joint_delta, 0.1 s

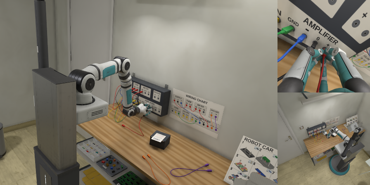R joints -14 77 89 15 -67 104, 782 114 923, 98 -1 -17, -6 -95 -30, 6, tips 0 -12 145, 12 -4 146, 6 9 146, -7 8 146, -11 -3 146. Torso joints 844. Base. Camera -550 -998 1688, 68 65 -34, 71 -70 9

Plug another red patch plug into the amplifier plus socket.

R500499502500500500523t500526479i462512464m477468464r525469465l537511465 B500500500
